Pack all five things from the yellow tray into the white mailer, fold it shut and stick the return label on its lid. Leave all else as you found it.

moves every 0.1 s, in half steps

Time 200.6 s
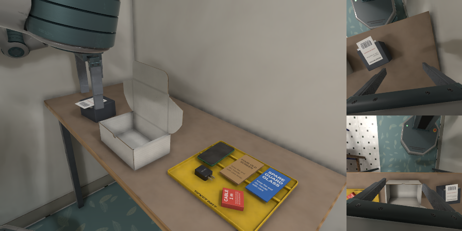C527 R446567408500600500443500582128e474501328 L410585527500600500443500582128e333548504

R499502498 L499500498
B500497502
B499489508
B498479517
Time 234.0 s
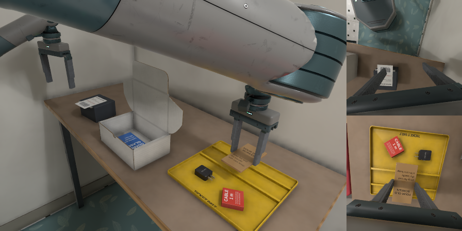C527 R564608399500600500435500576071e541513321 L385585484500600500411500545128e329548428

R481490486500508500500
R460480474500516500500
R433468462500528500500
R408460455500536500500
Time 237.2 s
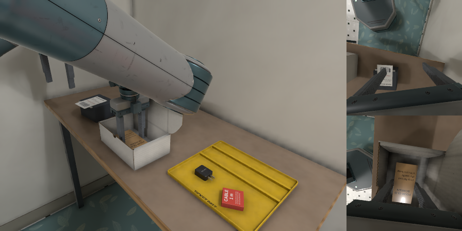C527 R470618430500600500573500568071e509535356 L385585484500600500411500545128e329548428

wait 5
R502502499
hold
hold
hold
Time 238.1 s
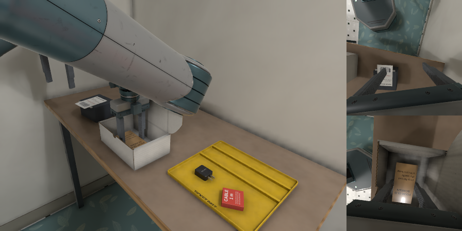C527 R470619430500600500573500568071e509536356 L385585484500600500411500545128e329548428

R501502497500500500512
hold
hold
hold
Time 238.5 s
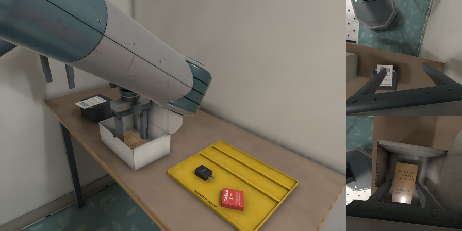C527 R470619430500600500573500568083e509536356 L385585484500600500411500545128e329548428

R499488498
R499464498
R499430498
R498400497
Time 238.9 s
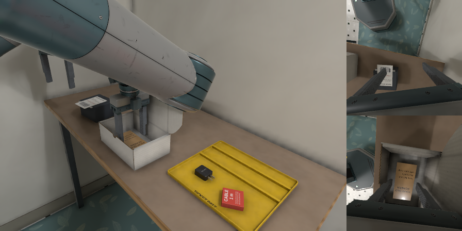C527 R470613430500600500573500568083e510534356 L385585484500600500411500545128e329548428

R503390477500500500487
R513400445
R529428413
R548458389498496501500
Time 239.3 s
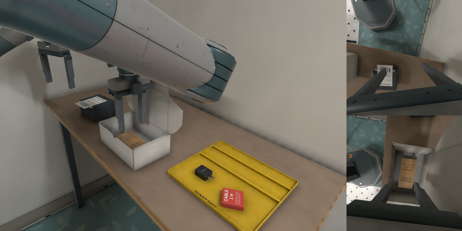C527 R472597422500600501573499568070e518528353 L385585484500600500411500545128e329548428

R568482380498492501500
R586500383498488501500
R598508393498486501500
R607512401498482501500
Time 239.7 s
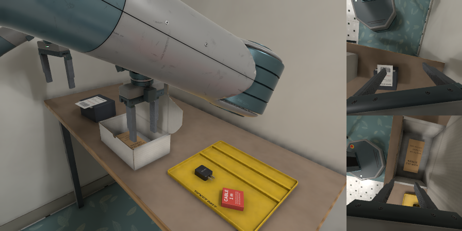C527 R486597404500600500569500573070e531525335 L385585484500600500411500545128e329548428

R613516407498480501500
R617518410499478498500
R621520412499474498500
R621522417500472500500
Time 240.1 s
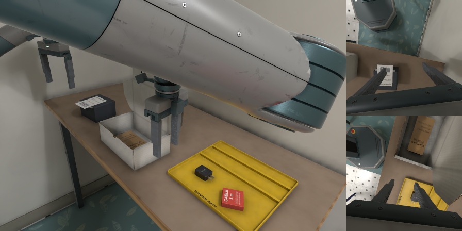C527 R505599391500600500559500581070e540520317 L385585484500600500411500545128e329548428

R623524420500470500500
R625524424500468500500
R627524427499466498500
R628526429499464498500
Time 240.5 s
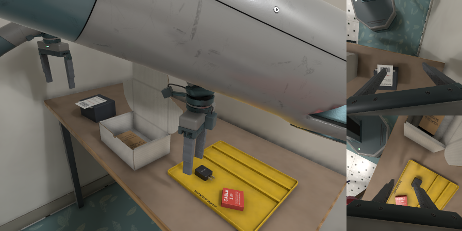C527 R524603379500600500544500590070e545514301 L385585484500600500411500545128e329548428

R626526434500464500500
R623526438500464500500
R610522448500468500500e508474461
R589518459499472498500
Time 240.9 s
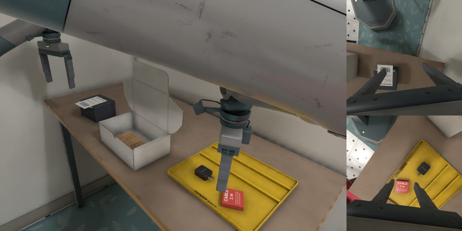C527 R543607370499600499526501597070e546510291 L385585484500600500411500545128e329548428

R562512472501480497500
hold
hold
hold
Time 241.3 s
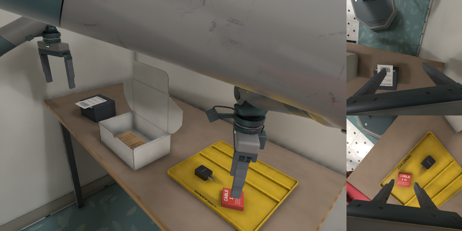C527 R549608367500600500519500598070e547508289 L385585484500600500411500545128e329548428

R501502497500500500500
hold
hold
hold
R497522499500504500500
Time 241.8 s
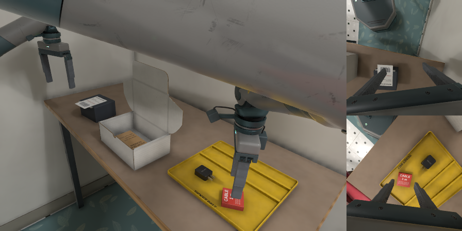C527 R550608367500600500519500598070e547508289 L385585484500600500411500545128e329548428

R499544498500506500500
R499556498500508500500
R499556498
R497552499
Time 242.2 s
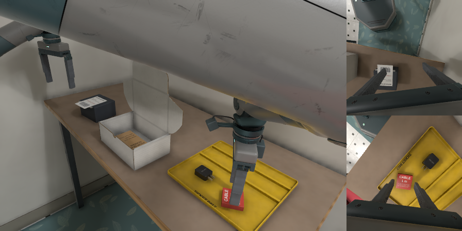C527 R550615367500600500523500597070e546512291 L385585484500600500411500545128e329548428

R498546497
R497532499
hold
hold
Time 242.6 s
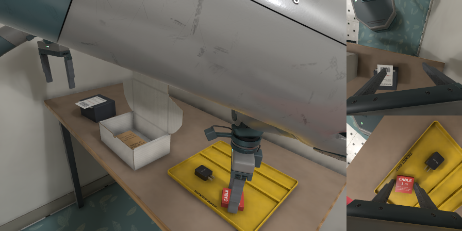C527 R550621367500600500523500597070e545515292 L385585484500600500411500545128e329548428

hold
hold
R499500498500500500460
R499500498500500500460
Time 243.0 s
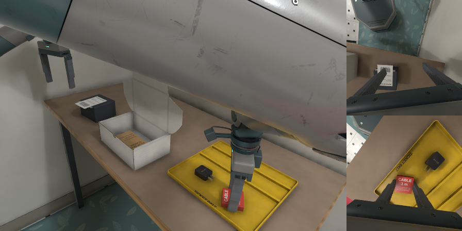C527 R550622367500600500523500597057e545515292 L385585484500600500411500545128e329548428

R499500498500500500460
R500500500502500499490
R498500501502500499490
R497500499500500500490
R497492499
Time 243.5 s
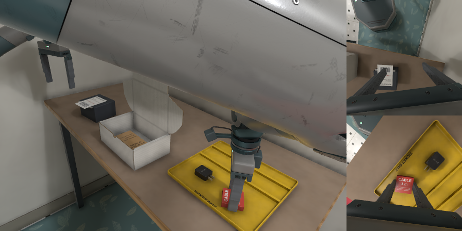C527 R550622367500600500523500597056e545515292 L385585484500600500411500545128e329548428

R499478498
R500460500
R499446498
R497440499
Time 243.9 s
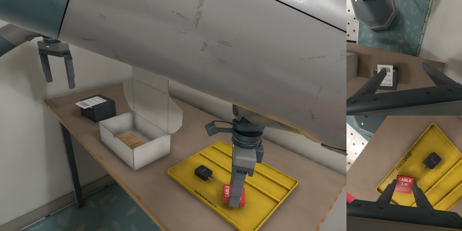C527 R550617367500600500523500597056e546512291 L385585484500600500411500545128e329548428

R497442499
R499454498
R499474498500500500500
R497488499
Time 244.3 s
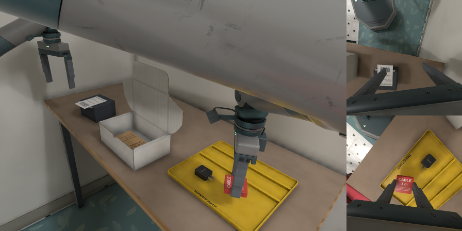C527 R550609367500600500523500597056e547509289 L385585484500600500411500545128e329548428

hold
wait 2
R499500498
hold
R487498505500502500500
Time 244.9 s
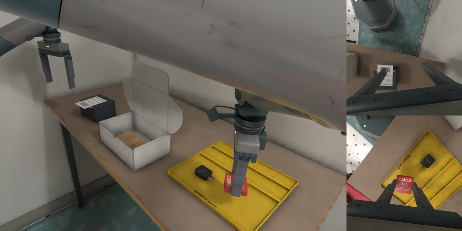C527 R550608367500600500523500597056e547509289 L385585484500600500411500545128e329548428

R466494517500508500500
R438490532500516500500
R410486548500522500500
R389482560500526500500
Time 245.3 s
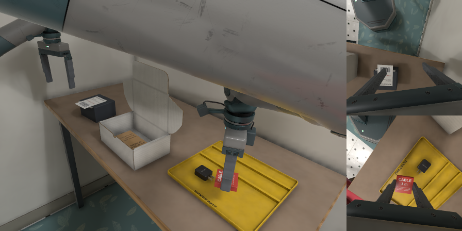C527 R542607371500600500530500595056e546510292 L385585484500600500411500545128e329548428

R379478567500528500500e491522569
R372476571500528500500
R371476572500526500500
R372476574500526500500
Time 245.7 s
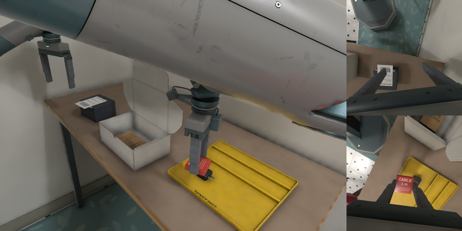C527 R523603382500600500544500590056e544514303 L385585484500600500411500545128e329548428

R373476576500524500500
R372476574500524500500
R372476574500524500500
R373476576500524500500
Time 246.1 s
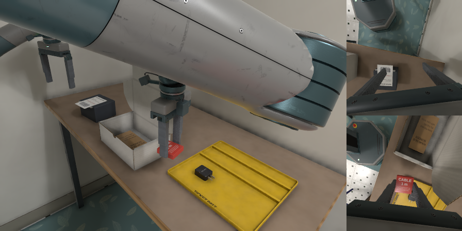C527 R503600394500600500556500583056e539520319 L385585484500600500411500545128e329548428

R372476578501524502500
R376480581501522502500
R379484588500520500500
R389490596502516499500
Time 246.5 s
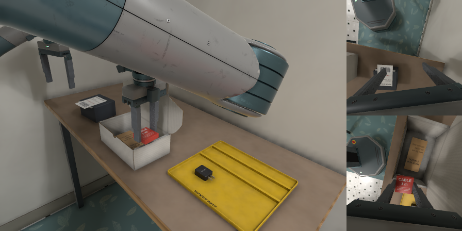C527 R483596407500600499566501575056e530525336 L385585484500600500411500545128e329548428

R403494609502514499500
R416502620502512499500
R429508627502512499500
R442532615502510499500
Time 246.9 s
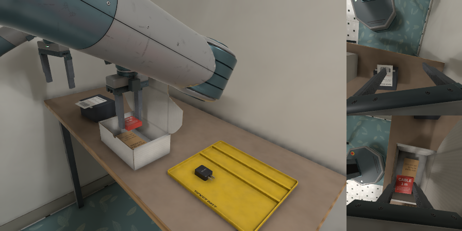C527 R469596425500600499571501570056e516527355 L385585484500600500411500545128e329548428

R461566586
R478590551
R489596522
R498584508
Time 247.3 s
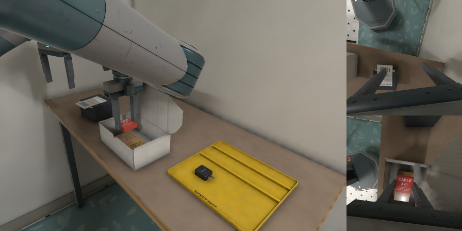C527 R464607437500600499573500568056e505531364 L385585484500600500411500545128e329548428

R500568500503500501500
R502548499
R501528497
hold
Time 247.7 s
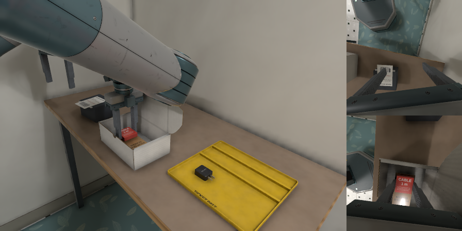C527 R464616437500600500573500568056e503534363 L385585484500600500411500545128e329548428

R501506497
hold
hold
hold
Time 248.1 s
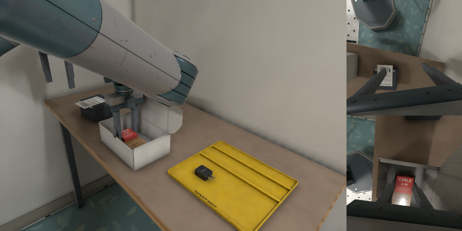C527 R464617437500600500573500568056e503535363 L385585484500600500411500545128e329548428

R499500498500500500513
hold
hold
hold
R501488497
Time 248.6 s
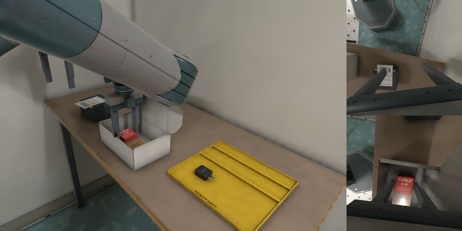C527 R464617437500600500573500568069e503535363 L385585484500600500411500545128e329548428

R501468497
R501438497
R500408496
R507402476500500500481
